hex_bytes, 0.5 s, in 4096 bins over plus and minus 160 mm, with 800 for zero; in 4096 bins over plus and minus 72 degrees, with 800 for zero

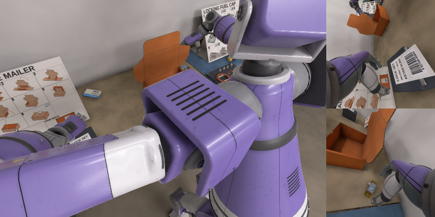R 176 595 918, 0 100 0, -99 0 -12, 73, tips 15 3 124, 21 91 125, 4 91 125, -12 91 122. L -321 573 350, -52 79 32, -52 0 -85, 67, tips 15 -6 124, 21 -88 126, 4 -89 125, -12 -89 122. Base. Camera 1520, 3 77 64, 100 -3 0

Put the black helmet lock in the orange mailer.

8008008008008008003D28008008008008008008008008008008008006F1C7692984C95D9024BF800800800800800800800800800800800800800800800
